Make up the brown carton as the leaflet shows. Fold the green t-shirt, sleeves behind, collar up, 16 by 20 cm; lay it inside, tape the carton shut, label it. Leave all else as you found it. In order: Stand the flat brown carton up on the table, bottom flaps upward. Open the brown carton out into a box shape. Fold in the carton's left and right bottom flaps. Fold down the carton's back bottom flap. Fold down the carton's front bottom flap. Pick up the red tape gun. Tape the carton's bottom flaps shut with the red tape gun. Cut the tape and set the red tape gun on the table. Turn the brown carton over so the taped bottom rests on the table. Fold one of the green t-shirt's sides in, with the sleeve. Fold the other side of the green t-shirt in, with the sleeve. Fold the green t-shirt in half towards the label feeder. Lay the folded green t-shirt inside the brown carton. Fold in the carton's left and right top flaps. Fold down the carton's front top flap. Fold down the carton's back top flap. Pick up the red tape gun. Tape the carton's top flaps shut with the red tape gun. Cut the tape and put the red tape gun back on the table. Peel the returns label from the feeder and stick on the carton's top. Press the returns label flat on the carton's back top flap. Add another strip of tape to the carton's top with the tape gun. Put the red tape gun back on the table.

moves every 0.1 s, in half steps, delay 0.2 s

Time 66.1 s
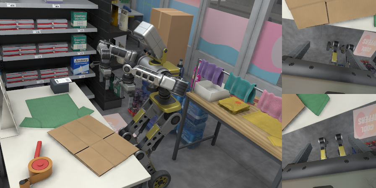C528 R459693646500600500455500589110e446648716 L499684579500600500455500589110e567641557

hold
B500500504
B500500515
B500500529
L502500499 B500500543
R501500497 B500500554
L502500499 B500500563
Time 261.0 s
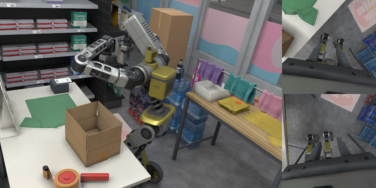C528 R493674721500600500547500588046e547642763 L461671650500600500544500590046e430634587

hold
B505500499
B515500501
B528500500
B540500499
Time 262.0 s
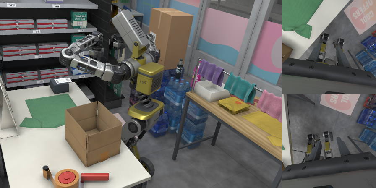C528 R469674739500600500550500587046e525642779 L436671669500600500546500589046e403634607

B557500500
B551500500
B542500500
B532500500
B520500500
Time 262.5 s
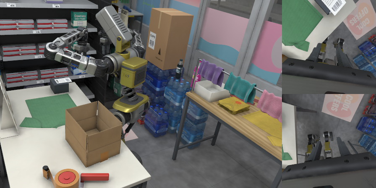C528 R444674756500600500550500587046e500642796 L410671685500600500546500589046e378634623

hold
B500500505
B499500513
B500500522
L497500499 B500500532
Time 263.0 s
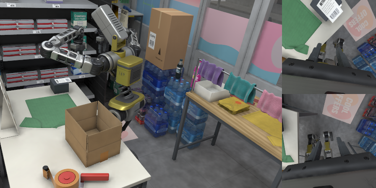C528 R439674757500600500548500588046e493642798 L406671686500600500545500589046e375634624

R499500498 B500500541
L501500497 B501500548
B501500555
B500500562
B500500567
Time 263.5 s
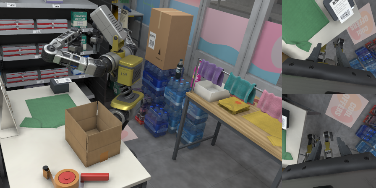C528 R425674748500600500533500594046e472642798 L405671673500600500530500596046e384634606

B500500572
R497500499 B500500576
B500500578
B500500579
B500500579
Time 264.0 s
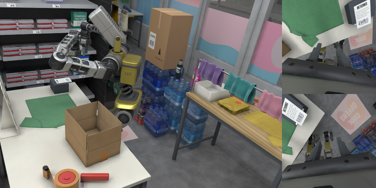C528 R406674728500600500506500600046e437642789 L408671650500600500502500600046e406634581

B500500579
B500500577
B500500574
B500500569
R501500502 B500500564
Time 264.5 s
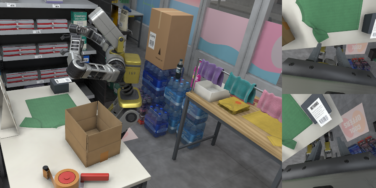C528 R393674702500600500476500597046e405642770 L417671628500600500472500596046e437634561

B500500558
B500500552
B500500544
B500500535
B500500527
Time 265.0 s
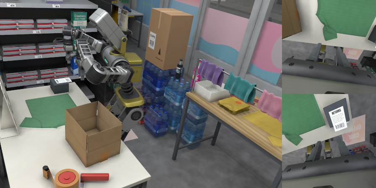C528 R389674682500600500456500590046e386642750 L428671615500600500452500588046e462634554

B500500518
R501500502 L498500501 B500500508
hold
R499500503
hold
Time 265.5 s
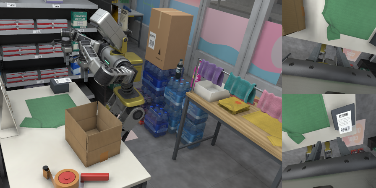C528 R388674676500600500451500587046e382642745 L432671612500600500447500585046e468634552

hold
R501534497 L504536507
R503568492500498500497 L506572517500500500497
R503580492 L506584521
R503578492 L508584520
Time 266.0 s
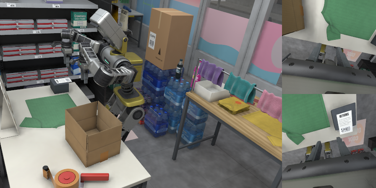C528 R389681676500600500450500587043e381645745 L432679613500600499447501585046e467637552

R503578492 L508584520e486536498
R503580492500498500500 L507582519e485536501
R503578492 L507582519e482536505
R504578491500498500496 L508584520500500500497
R503578492498498501500 L507582519
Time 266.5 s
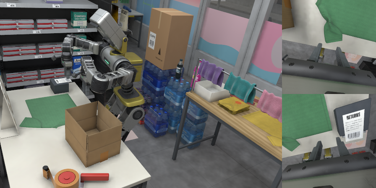C528 R389703674500600501449500586043e380655745 L434702619500600500447501585043e462647553

R503578492e500530496 L507582519
R503578492500498500500e498528487 L508582520
R503576492e498530487 L507580519
R502562495 L505564509
R501546497 L502546504501502502497
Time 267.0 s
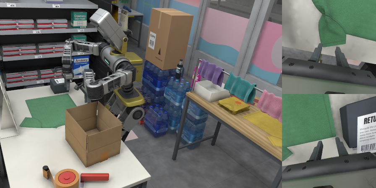C528 R390725671500600500448500585039e380663742 L436725624500600499447501585040e456661556

R500538500 L500538500
R500534500 L500536500
R500522500 L500522500
hold
R500500500500500500497
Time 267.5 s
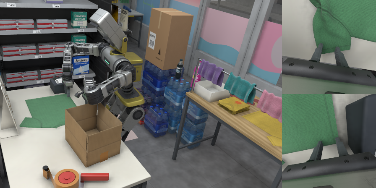C528 R390735671500600500448500585039e380668741 L437735625500600500448500585037e457667557

R500500500500500500508
hold
hold
hold
hold
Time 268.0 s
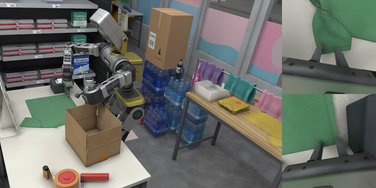C528 R390735671500600500448500585037e380668741 L437735625500600500448500585037e457667557

Le496488500
Le487466505
Le483456506
Le480448510
Le481452512
hold
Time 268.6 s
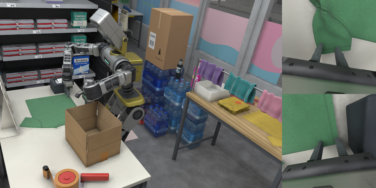C528 R390736671500600500448500585037e380668741 L437735625500600500448500585037e453658558

hold
R500500500 Le500498500
hold
hold
hold
